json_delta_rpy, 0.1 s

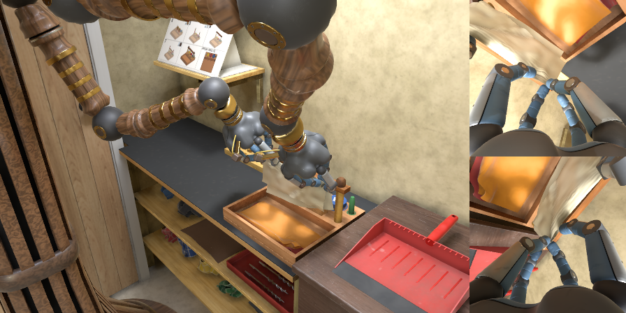R 541 -439 994, 58 6 -82, 81 -17 56, 0, tips 0 -6 179, 45 0 179, 1 11 178, -32 0 179. L 537 -233 994, 57 -3 -82, -81 13 -57, 0, tips 0 9 178, 45 0 179, 0 -10 180, -45 0 179. Base. Camera -172 -1010 1531, 54 71 -46, 78 -63 -5

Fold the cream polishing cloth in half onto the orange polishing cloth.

{"right": {"position": {"x": 2.3, "y": -0.9, "z": -5.0}}, "left": {"position": {"x": 4.9, "y": 0.4, "z": -4.7}}}
